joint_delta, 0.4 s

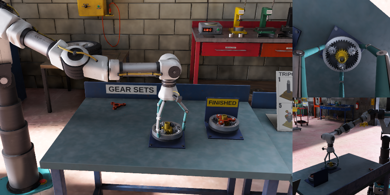R joints 52 49 -30 39 -127 88 10, 592 -587 53, 0 0 -100, -85 53 0, 126, tips 0 -67 199, 61 37 199, -60 36 199. Torso joints 455. Base. Camera -16 -1494 660, 45 81 -39, 87 -49 -1

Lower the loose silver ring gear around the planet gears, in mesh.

R502501500500501502499502t500498500i501500500m498501500 B500500500
